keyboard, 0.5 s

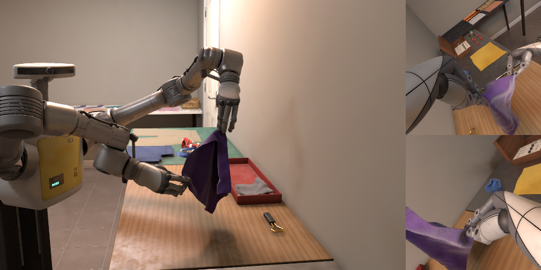R -53 373 1065, 76 37 53, 53 11 -84, 0, tips 18 46 134, 26 54 136, 3 49 135, -12 51 131. L 61 223 1145, -8 100 0, -3 0 100, 0, tips 17 -41 136, 24 -52 135, 9 -53 137, -11 -51 131. Base. Camera 571, 0 21 98, 100 -1 0

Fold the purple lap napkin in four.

R> d3 r25 s23 k11 q13 j10 thumb -1 0 -1 L> a7 f16 w28 k1 q17 j3
